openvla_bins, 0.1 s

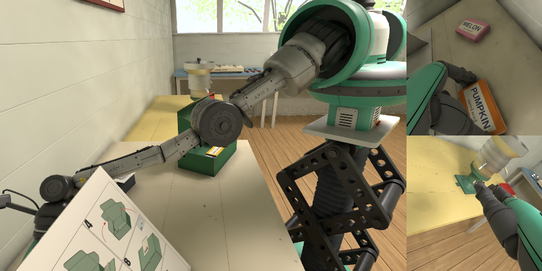R 300 -227 1166, -11 84 53, -64 -47 61, 29, tips 55 104 74, 27 143 97, 4 153 102, -18 145 98, -40 123 85. L -308 319 417, -15 91 38, -7 -40 91, 91, tips 15 7 124, 24 -101 126, 6 -97 125, -10 -41 66, -21 -39 59. Base. Camera 470, -1 -92 -40

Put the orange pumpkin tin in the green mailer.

128 128 128 128 128 128 76 128 128 128 128 128 128 128 128 128 128 128 128 128 128 128 128 128 128 128 128 128 242 128 128 128 128 128 128 128 128 128 128 128 128 128 128 128 128 128 128
